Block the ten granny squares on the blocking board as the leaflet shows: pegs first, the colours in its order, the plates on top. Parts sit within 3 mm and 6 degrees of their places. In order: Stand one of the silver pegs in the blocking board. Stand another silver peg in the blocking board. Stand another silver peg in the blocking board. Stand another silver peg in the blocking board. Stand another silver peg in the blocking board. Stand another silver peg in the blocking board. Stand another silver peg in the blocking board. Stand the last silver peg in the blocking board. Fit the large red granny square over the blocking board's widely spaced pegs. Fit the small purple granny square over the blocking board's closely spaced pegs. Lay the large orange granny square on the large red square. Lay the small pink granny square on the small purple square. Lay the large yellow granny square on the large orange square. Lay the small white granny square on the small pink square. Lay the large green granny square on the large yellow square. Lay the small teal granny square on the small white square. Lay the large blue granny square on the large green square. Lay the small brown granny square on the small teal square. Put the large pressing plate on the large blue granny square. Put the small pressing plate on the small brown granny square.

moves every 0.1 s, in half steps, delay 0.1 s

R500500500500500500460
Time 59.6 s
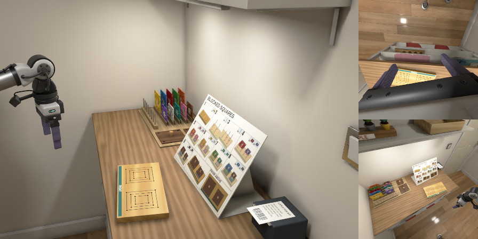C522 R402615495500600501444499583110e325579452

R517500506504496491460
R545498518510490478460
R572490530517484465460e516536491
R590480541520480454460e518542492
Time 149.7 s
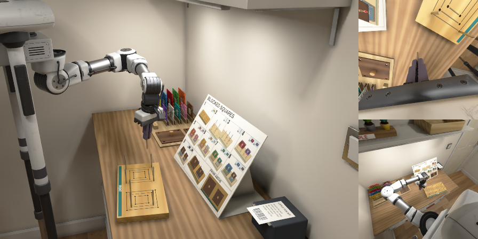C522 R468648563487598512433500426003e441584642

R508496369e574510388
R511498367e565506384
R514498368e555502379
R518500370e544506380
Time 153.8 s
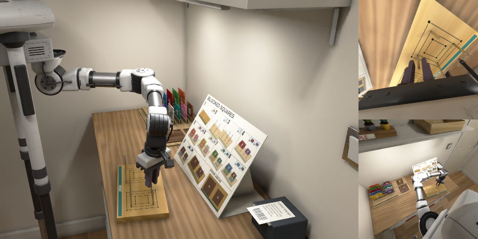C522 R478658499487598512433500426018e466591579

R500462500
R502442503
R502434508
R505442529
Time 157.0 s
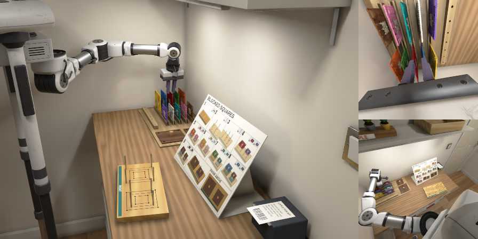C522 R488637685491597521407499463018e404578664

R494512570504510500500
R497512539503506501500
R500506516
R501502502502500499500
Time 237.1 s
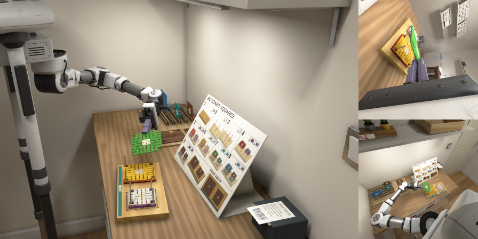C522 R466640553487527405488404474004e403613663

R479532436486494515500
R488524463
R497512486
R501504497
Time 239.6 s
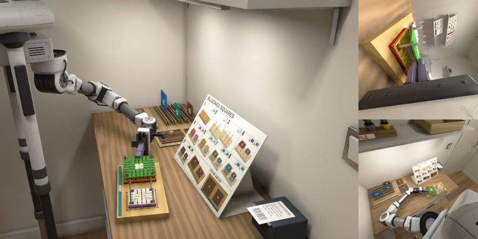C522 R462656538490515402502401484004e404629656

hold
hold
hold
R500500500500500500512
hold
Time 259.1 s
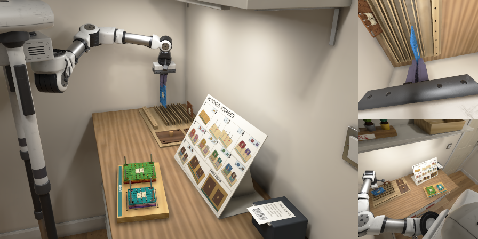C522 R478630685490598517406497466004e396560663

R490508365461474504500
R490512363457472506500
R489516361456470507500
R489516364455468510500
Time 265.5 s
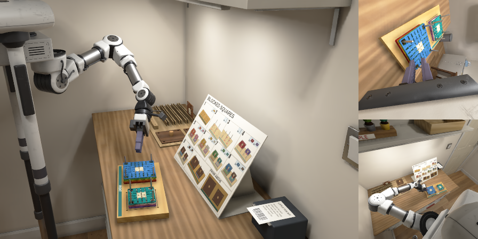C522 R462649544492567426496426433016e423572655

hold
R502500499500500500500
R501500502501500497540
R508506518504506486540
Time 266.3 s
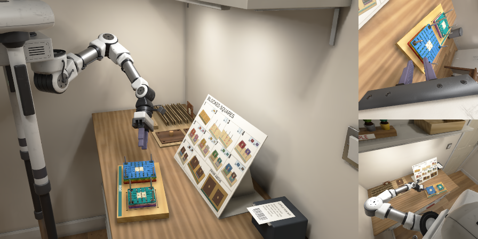C522 R466652555502573431467435431033e417570658

R549518606529540430540
R550512607535544432540
R549508610539544436535e453480511
R549506610543544438500
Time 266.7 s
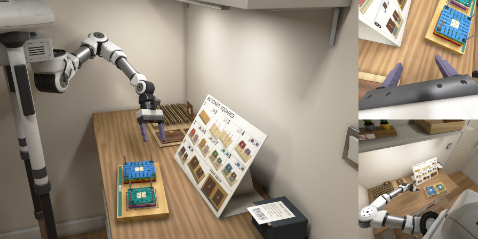C522 R477655578522581445423480439090e404569663

R549502610547546441500
R547498611552548445500
R546496612555546450500
R547494611559546455500e472492504
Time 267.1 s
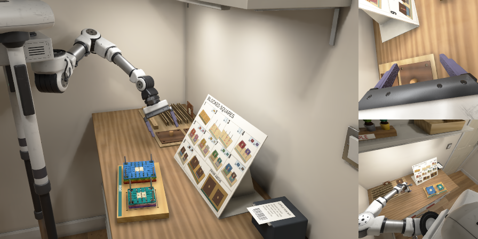C522 R487655602542583464410534473104e395566665

R546490612561546458500e472500504
R544488613564544463500e478490501
R541486612568544466500e487488498
R540482611571542471500e482508505
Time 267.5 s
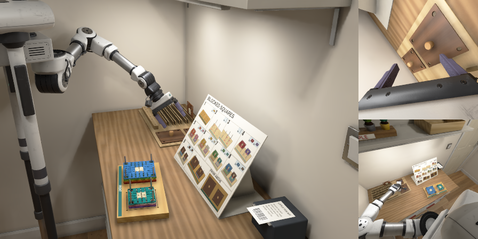C522 R497653626558580485424560526104e390564665

R538482610574540476500e483516507
R536480611576538480500e492506502
R532478608578536483500e497506502
R527478600574532488500e489524509
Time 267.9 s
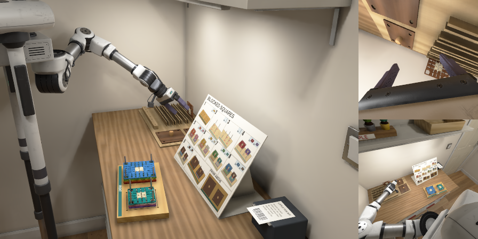C522 R505649650570571508450542576104e387564666

R522482591568526493500e487528510
R517488571554518497500e493532508
R513494548536512498500e495532507
R508496526520506498500e494524506
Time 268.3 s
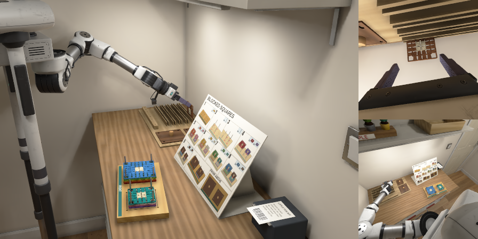C522 R509646667576560524467504594104e385569667

Re495512503
R500500500
hold
R502502499
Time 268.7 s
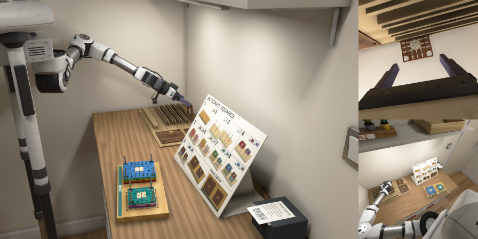C522 R510646670577558526469499595104e385572668

R511508503
R520516507
R523520508
R522520506
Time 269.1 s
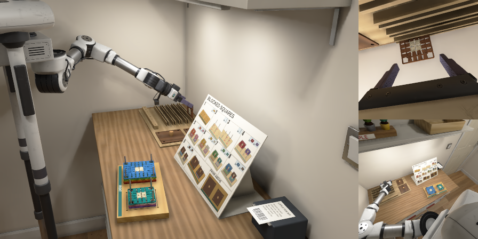C522 R513648670577558526469499595104e387574668

R515512505
hold
hold
hold
R500500500500500500460
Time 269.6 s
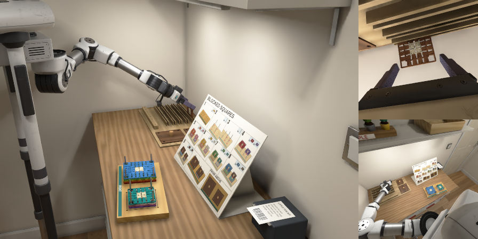C522 R515650671577558526468499595104e390576668

R500500500500500500460
R500500500500500500460
R500500500500500500460
R500500500500500500460
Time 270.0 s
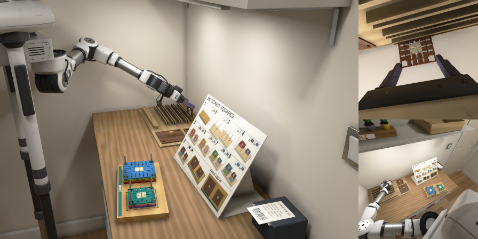C522 R515650671577558526468499595087e390576668

R500500500500500500490
R500488500500500500490
R499464498500500500490
R499442489499500503500
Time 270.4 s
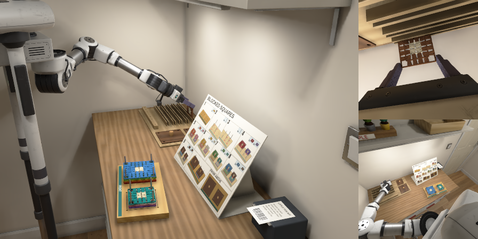C522 R515648671577558526468499595087e390575668

R494432469496502505500e495440487
R489434440488502507500e482458492
R481448407474498508500e484476496
R478466381461492508500e489500501
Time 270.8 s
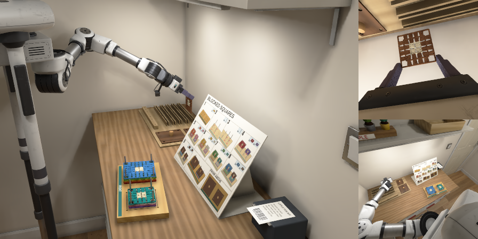C522 R513634662575562522469504595087e388565666

R475482372453486511500e498512504
R473494368448482514500
R472502366446478515500
R470508367445476517500
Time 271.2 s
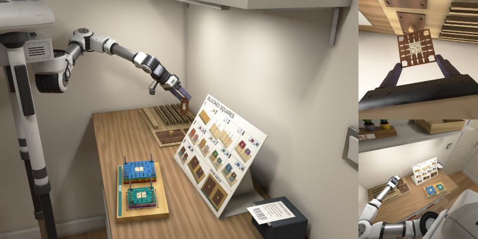C522 R507630635568573506457533584087e387565666

R468512368445474520500
R468516368448472523500
R468518368451472523500
R467520369452472525500
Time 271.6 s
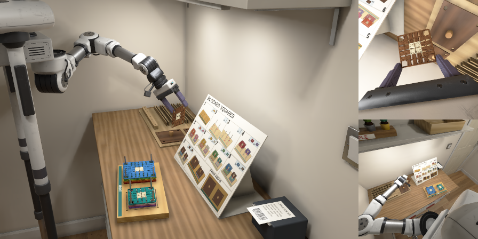C522 R501633606557582488435553555087e395569666

R465520370456470528500
R465520370460472530500
R463520371462474531500
R465522375464474530500
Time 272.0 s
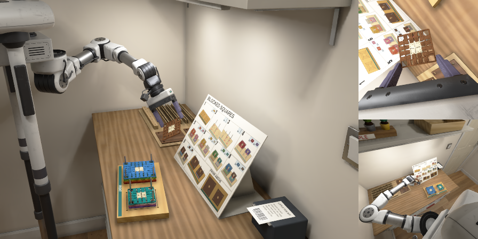C522 R493637578543586472416550522087e408575663

R465522375467474531500
R462520374471478530500
R462520374475480528500
R462520374476482527500
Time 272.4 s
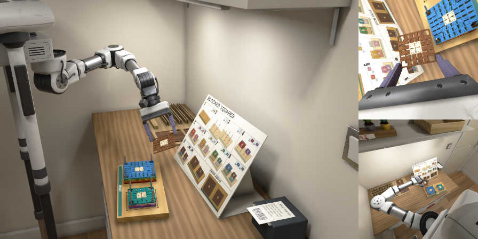C522 R485642550530586459405531496087e424582655

R463518376479486528500
R462518377482490524500
R461516375484494521500
R463516378487498517500
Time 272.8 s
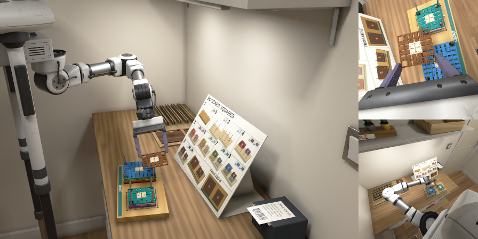C522 R477646523518584449402511483087e441590642

R467514390489502513500
R471514408493504508500
R480512433
R488508459498502501500
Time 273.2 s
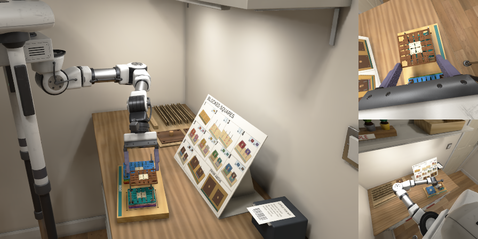C522 R470649501510582444401501484087e453596625

R496504484
hold
hold
hold
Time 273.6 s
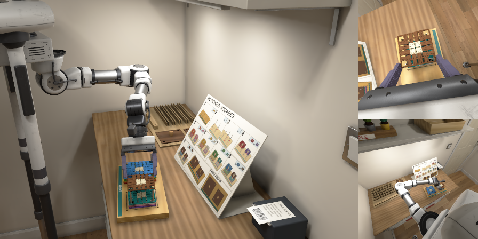C522 R469650498509582443401501485087e456597620

R499500498
R499504498
R502506499
R502510499
R500512500
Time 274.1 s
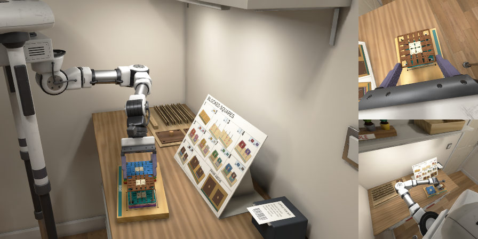C522 R469651497509582443401501485087e456598620

R500512500
R500510500
R500510500
R500512500
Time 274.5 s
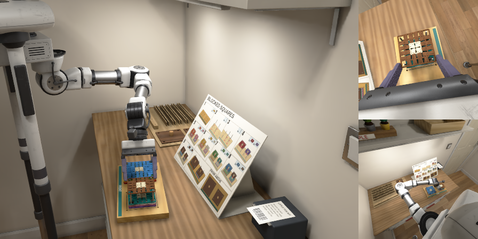C522 R469653497509582443401501485087e456599620

R500512500
R498512501
R499512503
R501512502
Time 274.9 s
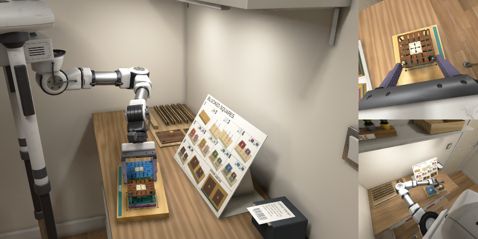C522 R469656497509582443401501485087e456600620

R500510500
R500510500
R500512500
hold
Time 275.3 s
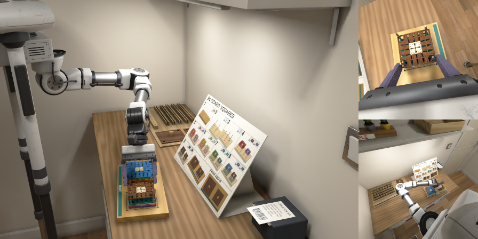C522 R469658497509582443401501485087e455602620

R500504500
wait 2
R500500500500500500510
R500500500500500500509
hold
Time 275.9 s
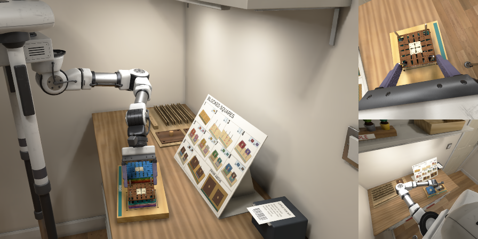C522 R469660497509582443401501485087e455602620

hold
hold
R499494503
R497484511
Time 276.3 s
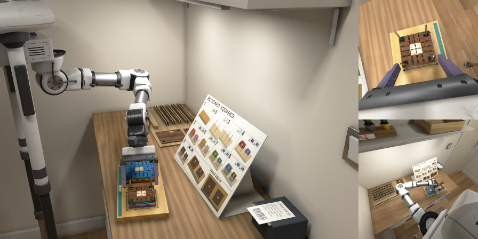C522 R469660497509582443401501485096e455602620

R497474518
R496464525
R496464525
R496472521
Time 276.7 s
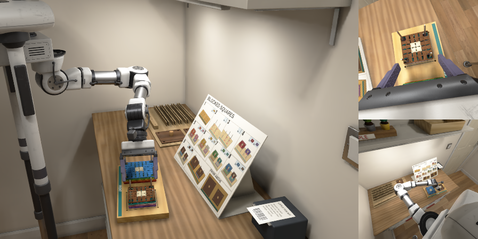C522 R469654501510582443401501485096e454599624

R498482513
hold
hold
R501498502500500500460
